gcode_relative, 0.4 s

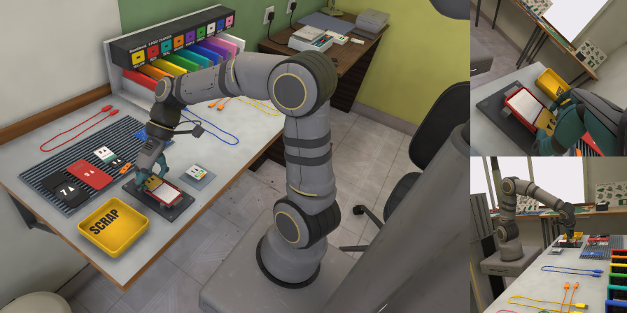R 398 81 28, -8 0 -100, 0 100 0, 24, tips 13 14 91, 13 64 92, 6 37 57. Base. Camera 10 416 586, 35 -65 -67, -82 -56 11

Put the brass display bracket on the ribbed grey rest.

G91 G1 X-0.6 Y-0.5 Z5.6 A0.0 B0.0 C0.0 S9.4
M100 (thumb) 0.4 3.1 -0.8
M100 (index) 1.1 -2.1 -0.9
M100 (middle) 0.0 0.0 -1.0
